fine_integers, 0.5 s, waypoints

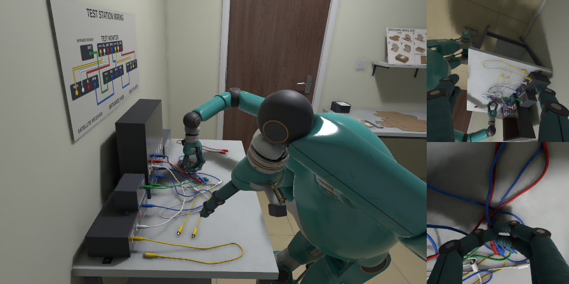R 490 -234 29, -4 4 -100, -77 -64 1, 0, tips 0 -8 130, 12 2 130, -12 3 131. L 350 386 298, 12 -41 -90, 96 26 1, 126, tips 0 75 145, 12 -74 147, -12 -74 147. Base. Camera 418 820 613, -1 -92 -38, -100 0 4
48987,-23357,2866,-28279,13242,817,0,0,-782,13012,1151,166,13042,-1152,300,13063,35025,38605,29835,16789,21936,-3673,12610,0,7514,14544,1152,-7404,14655,-1152,-7405,14655,0,0,0

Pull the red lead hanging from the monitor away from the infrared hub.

49137,-24353,4887,-28251,13303,825,38,0,761,11810,1152,-931,12248,-1152,-919,12267,35021,38606,29838,16789,21935,-3672,12610,0,7514,14544,1151,-7405,14655,-1151,-7405,14655,2,2,1
